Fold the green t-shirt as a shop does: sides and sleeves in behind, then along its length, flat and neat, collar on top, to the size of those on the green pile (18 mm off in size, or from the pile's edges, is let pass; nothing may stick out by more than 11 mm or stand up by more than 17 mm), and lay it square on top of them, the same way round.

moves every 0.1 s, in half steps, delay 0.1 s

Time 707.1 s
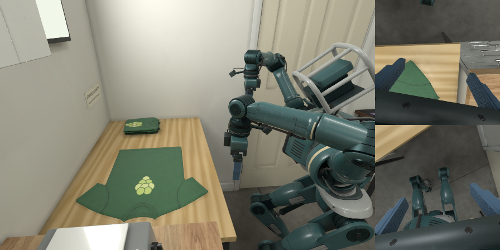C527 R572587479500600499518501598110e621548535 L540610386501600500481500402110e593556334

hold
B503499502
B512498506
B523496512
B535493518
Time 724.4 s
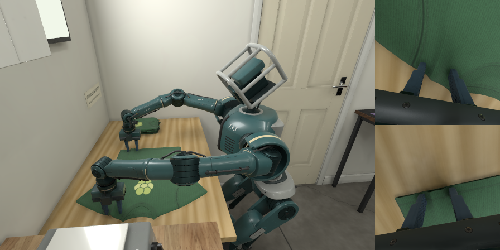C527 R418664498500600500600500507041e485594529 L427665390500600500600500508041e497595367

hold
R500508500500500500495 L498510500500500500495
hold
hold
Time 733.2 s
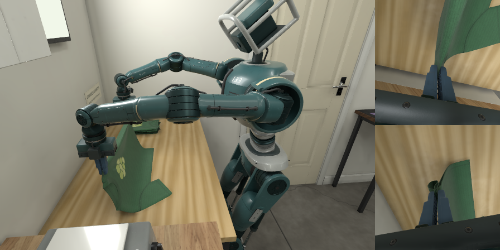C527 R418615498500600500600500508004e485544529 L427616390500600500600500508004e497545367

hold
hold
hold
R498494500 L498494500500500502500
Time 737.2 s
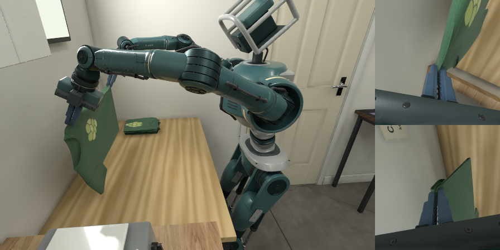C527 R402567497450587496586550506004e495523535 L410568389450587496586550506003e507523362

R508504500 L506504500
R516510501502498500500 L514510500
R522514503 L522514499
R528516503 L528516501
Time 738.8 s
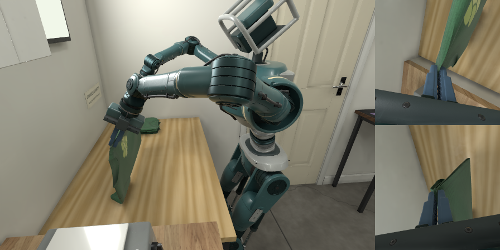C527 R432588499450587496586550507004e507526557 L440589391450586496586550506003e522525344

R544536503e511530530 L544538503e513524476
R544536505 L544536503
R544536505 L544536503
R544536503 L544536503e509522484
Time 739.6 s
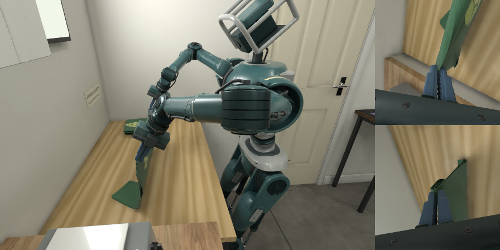C527 R451603501450587496586550507004e511535567 L459605392450586496586550507003e527535335

R542538505 L542540503e508528486
R542538503 L542540501e508536486
R540538501e508528514 L540538501e506532486
R538538503e507538516 L538536503
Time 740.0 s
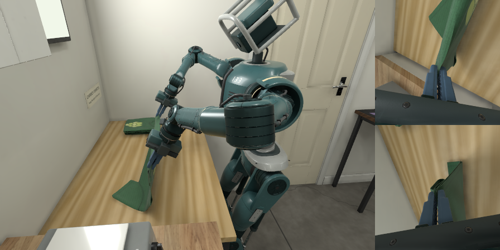C527 R460612501450587497586550507004e513540570 L468613393450586496586550507003e529541332

R532532505 L532532503
R526524503 L526526501
R520520501 L520520501
R514514502 L514514502
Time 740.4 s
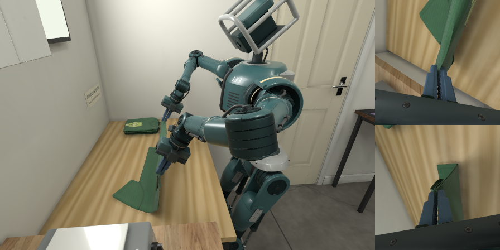C527 R467618502450587497587550507004e514546573 L475620393450586496586550507003e529545330

R508508502
L502502500
hold
hold
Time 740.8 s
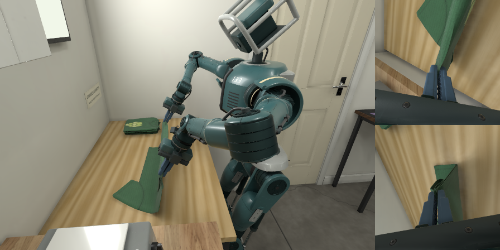C527 R468620502451587497587550507004e514547573 L476621393450586496586550507003e529546330

hold
hold
hold
hold
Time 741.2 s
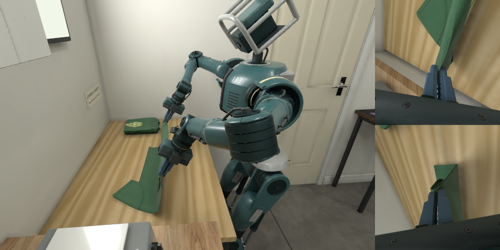C527 R468620502451587497587549507004e514547573 L476621393450586496586550507003e529546330

hold
hold
hold
R498500500 L496500498 B499500500
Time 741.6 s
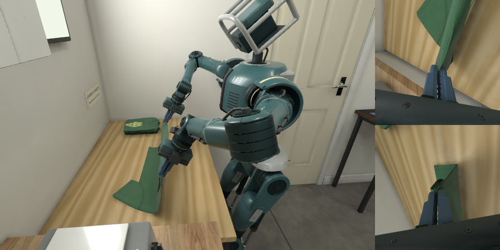C527 R468620502451587497587550507004e514547573 L476621393450586496586550507003e529546330

R494500500 L494500498 B497500500
R492500498 L492500500 B495500500
R488500498 L490500500 B494500500
R484500501 L486500498 B493500500
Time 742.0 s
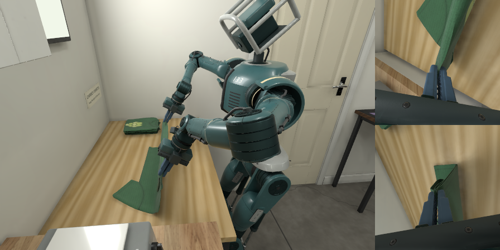C527 R468620502451587497587549507004e515547573 L476621393450587496586550507003e530546330

R482500499 L482500499 B491500500
R480498499 L478498499 B490500500
R478498499 L478498499 B488500500
R474500499 L474500497 B487500500
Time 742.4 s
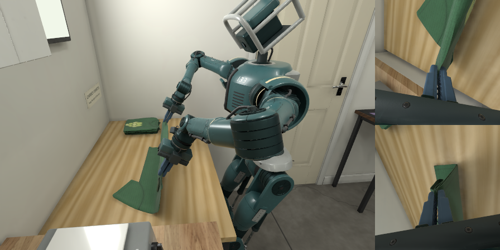C527 R468620502451587497587549507004e517547572 L476621393450586496586550507003e532546332

R472500499 L472500497 B486500500
R472500499 L472498497 B486500500
R470500499 L470500497e488490508 B485500500
R468500497 L468500497 B484500500
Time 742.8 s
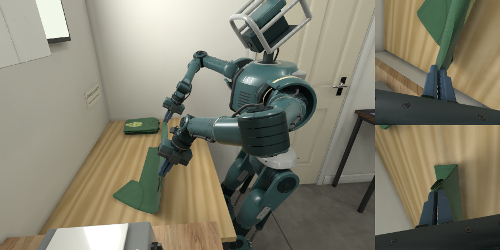C527 R468620502451587497587549507004e521547570 L476621393450587496586550507003e536546333

R468498497 L468498497 B483500500
R468498497e490490490 L468498497 B483500500
R468498499 L468498497 B484500500
R468500499500500502500 L468500497 B484500500
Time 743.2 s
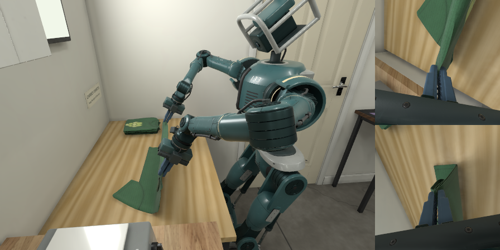C527 R468620502451587496587550507004e525546568 L476621393450587496586550507003e540545336

R468502499 L468500499 B484500500
R470500499 L472500499 B485500500
R472498499 L472498497 B486500500
R472500499 L472500497 B487500500
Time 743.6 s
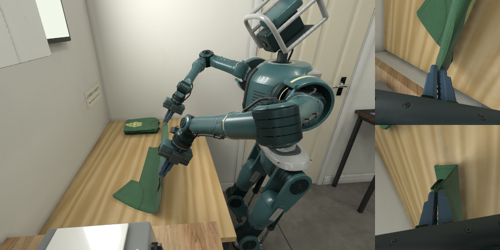C527 R468620502450587496586550507004e530546566 L476621393450587496586550507003e544545339

R474500499 L474500499 B487500500
R478500499 L478500499 B488500500
R482500499 L482498497 B490500500
R484500499 L484500499 B492500500
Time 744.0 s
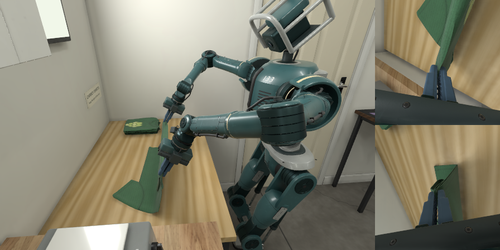C527 R468620502450587496586550507004e533546564 L476621393450587496586550506003e548545341

R486500498 L484500499 B493500500
R488500500 L488500498e494494506 B494500500
R492498500 L494498498 B496500500
L496500500
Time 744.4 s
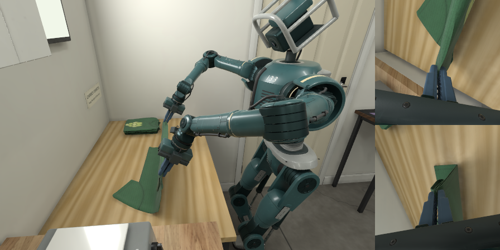C527 R468620502450587496586550507004e535546563 L476621393450587496586550506003e549545343

L498502500
hold
hold
hold
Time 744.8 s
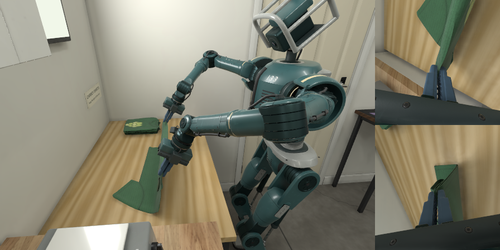C527 R468620502450587496586550507004e535546563 L476621393450587496586550506003e549544343

R500500500 L500500500
hold
hold
hold
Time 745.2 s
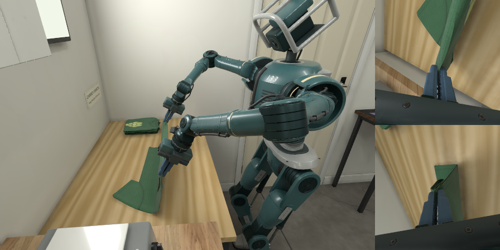C527 R468620502450587496586550507004e535546563 L476621393450587496586550507003e549544343

hold
hold
hold
hold
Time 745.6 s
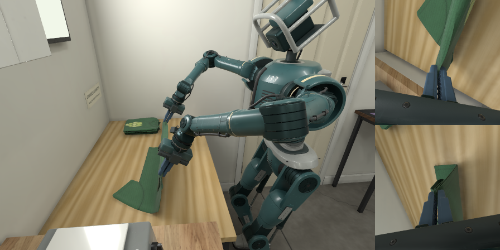C527 R468620502450587496586550507004e535546563 L476621393450587496586550507003e549544343

R504504500 L506504502
R510510498 L512508502
R516516499 L518514501
R522520501 L524518501500500498500
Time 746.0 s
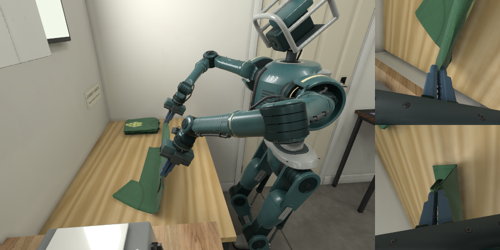C527 R470621502450587496586550507004e535546563 L478623394450586496586550506003e550545343

R530526503500500498500 L530524501
R534528503 L534528503502500498500
R536528501500500498500 L534530503
R536530503 L536532503500500498500
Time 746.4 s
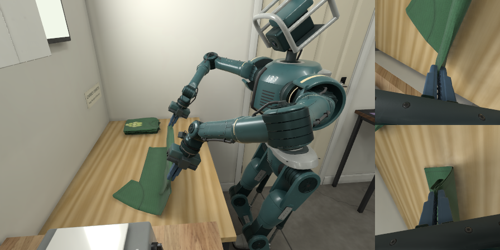C527 R476627502451587496587549507004e536549565 L484628394451587496587549507003e551547341

R536532503500500498500 L536532503
R536530503500500498500 L536532503500500498500
R536530503500500498500 L536530501500500498500
R536530503e504508506 L536532501500500498500
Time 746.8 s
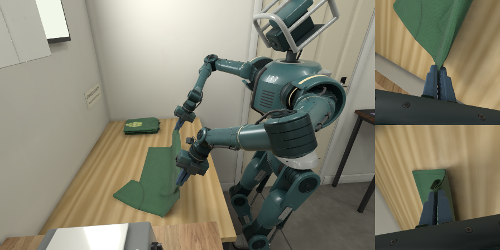C527 R484633503452588496588548507004e538552567 L492635395453588496588548507003e552551339

R536532503500500498500e504510504 L536530503500500498500e510528488
R536530501 L536530503500500498500e510534492
R536530503500500498500 L536532503500500498500e508524492
R536530503500500498500e508528510 L536530503500500498500
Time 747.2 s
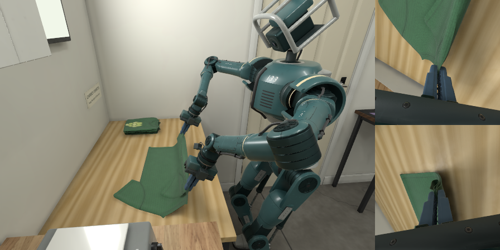C527 R492640503454589496588546507004e539555568 L500641395454589496588546507003e554556337

R536530503 L536532503500500498500
R538530503500500498500e512532510 L536532501500500498500
R536530503 L536530501500500498500
R536532503500500498500 L536530503500500498500e510530496
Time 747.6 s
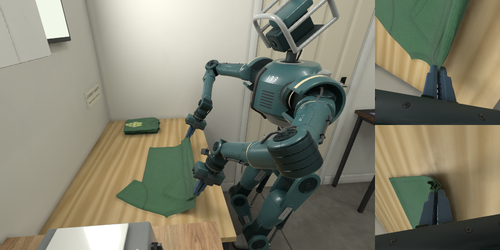C527 R500647504455589496589545507004e541561570 L508648396455589497589545507003e555561336

R536530503500500498500 L536532503500500498500e514536494
R536530503500500498500 L536532501500500498500e512530496
R536530503500500498500e510528504 L536530501
R536530503e514534506 L536530503500500498500
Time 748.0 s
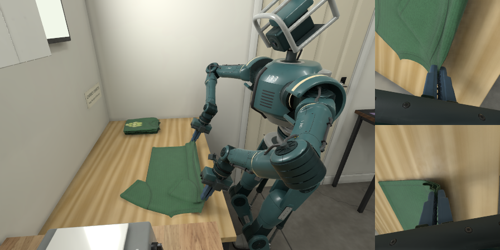C527 R508654505457590496590544507004e542565571 L516655396456590497590544507003e558567335

R532526503500500498500e514530506 L530526503
R526522501e508520502 L526522503500500498500
R518516501 L520518501
R514512502 L512512502
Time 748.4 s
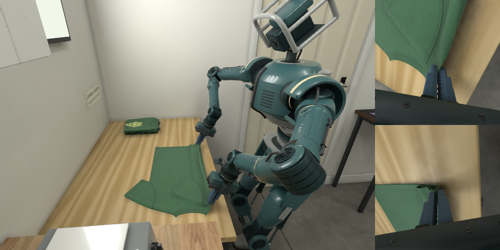C527 R514659505458590496590543507004e545571572 L522660397458591497590542507003e559571335

L506506500
R502502500
hold
hold
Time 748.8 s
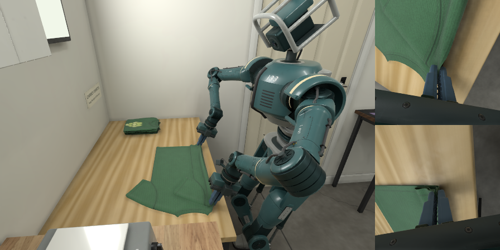C527 R515660505458590496590543507004e545572572 L523661397458591497590542507003e559572335

hold
hold
hold
hold
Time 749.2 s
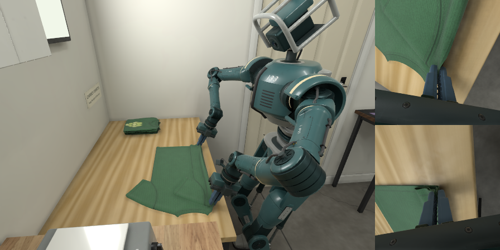C527 R515660505458591496590542507004e545572572 L523661397458591497590542507003e559572335

R500500500500500500510 L500500500500500500510
hold
hold
hold
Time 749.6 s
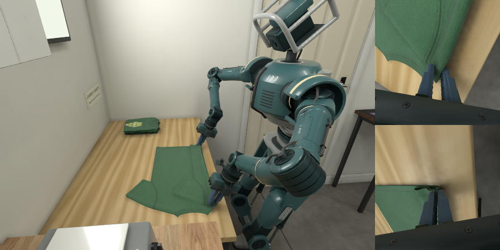C527 R515660505458591496590542507004e545572572 L523661397458591497590542507013e559572335

hold
hold
hold
hold
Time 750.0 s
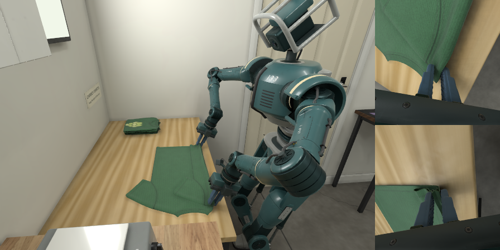C527 R515660505458591496590543507014e545572572 L523661397458591497590542507013e559572335

hold
hold
hold
hold
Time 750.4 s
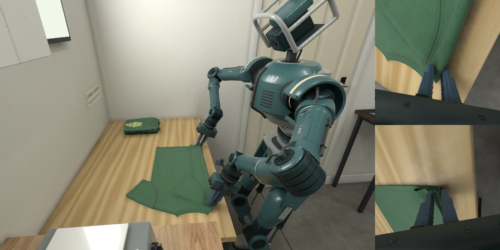C527 R515660505458591496590543507014e545572572 L523661397458591497590542507013e559572335

hold
hold
hold
hold
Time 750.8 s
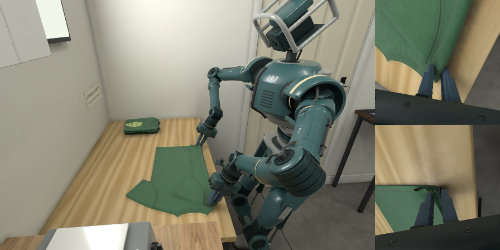C527 R515660505458591496590542507014e545572572 L523661397458591497590542507013e559572335

hold
hold
hold
hold
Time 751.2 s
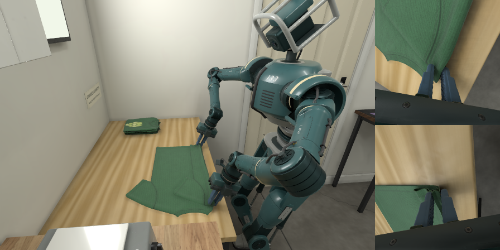C527 R515660505458591496590542507014e545572572 L523661397458591497590542507013e559572335

hold
hold
hold
hold
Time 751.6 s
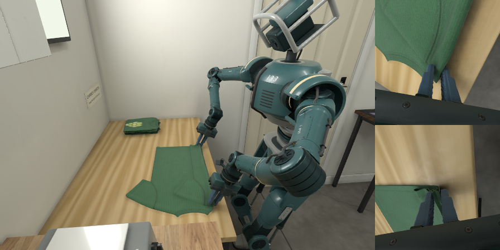C527 R515660505458591496590542507014e545572572 L523661397458591497590542507013e559572335

hold
hold
hold
hold
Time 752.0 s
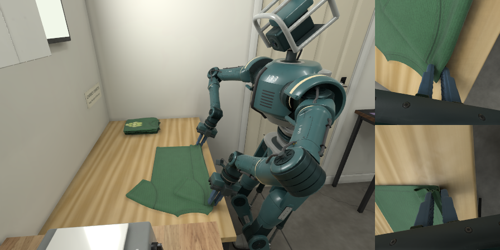C527 R515660505458591496590543507014e545572572 L523661397458591497590542507013e559572335

hold
hold
hold
hold
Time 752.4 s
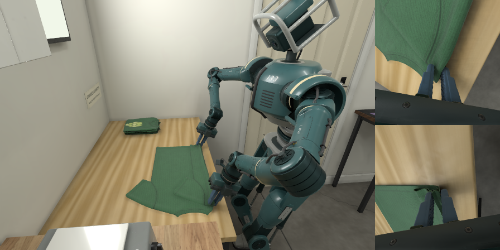C527 R515660505458591496590543507014e545572572 L523661397458591497590542507013e559572335

hold
hold
hold
hold
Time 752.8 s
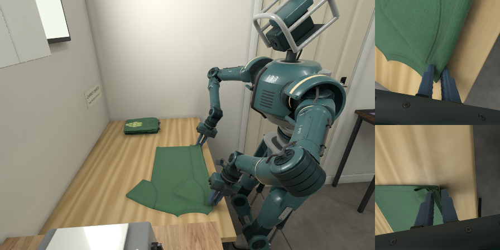C527 R515660505458591496590542507014e545572572 L523661397458591497590542507013e559572335

hold
hold
hold
hold
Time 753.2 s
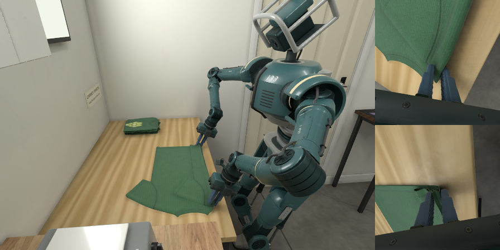C527 R515660505458591496590543507014e545572572 L523661397458591497590542507013e559572335

hold
hold
hold
hold
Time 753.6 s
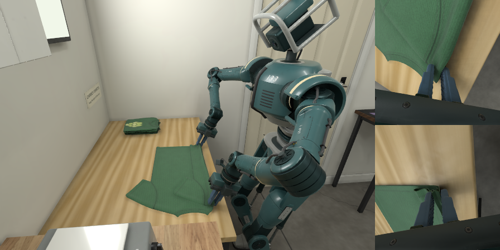C527 R515660505458591496590543507014e545572572 L523661397458591497590542507013e559572335

hold
hold
hold
hold
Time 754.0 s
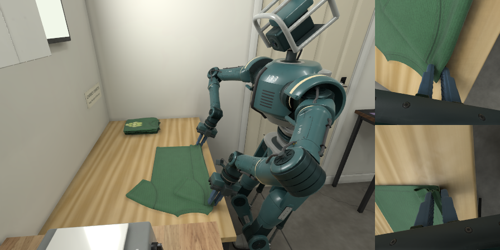C527 R515660505458591496590542507014e545572572 L523661397458591497590542507013e559572335

hold
hold
R500500500500500500512 L500500500500500500512
R500498500 L500498500
